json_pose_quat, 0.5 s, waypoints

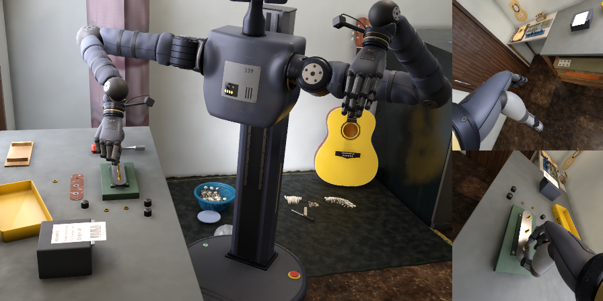R 435 -241 42, -1 0 -100, 90 43 -1, 3, tips 17 33 107, 19 58 108, 7 44 68, -10 42 60, -21 41 54. L 374 410 346, 0 0 -100, -100 0 0, 96, tips 15 12 123, 21 -106 124, 4 -106 125, -13 -107 122, -28 -104 102. Camera 1607 669 740, -83 -39 -40, -45 89 6
{"right": {"position": [0.435, -0.241, 0.042], "rotation": [0.004, -0.534, -0.846, 0.001], "gripper": 0.003, "thumb": [0.017, 0.033, 0.107], "index": [0.019, 0.058, 0.108], "middle": [0.007, 0.044, 0.068], "ring": [-0.010, 0.042, 0.060], "little": [-0.021, 0.041, 0.054]}, "left": {"position": [0.374, 0.410, 0.346], "rotation": [0.000, 0.707, -0.707, 0.000], "gripper": 0.096, "thumb": [0.015, 0.012, 0.123], "index": [0.021, -0.106, 0.124], "middle": [0.004, -0.106, 0.125], "ring": [-0.013, -0.107, 0.122], "little": [-0.028, -0.104, 0.102]}}

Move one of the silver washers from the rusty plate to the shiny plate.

{"right": {"position": [0.436, -0.241, 0.034], "rotation": [0.000, -0.534, -0.846, -0.001], "gripper": 0.000, "thumb": [0.017, 0.036, 0.105], "index": [0.019, 0.054, 0.106], "ring": [-0.010, 0.042, 0.059]}, "left": {"rotation": [0.000, 0.708, -0.706, 0.000]}}
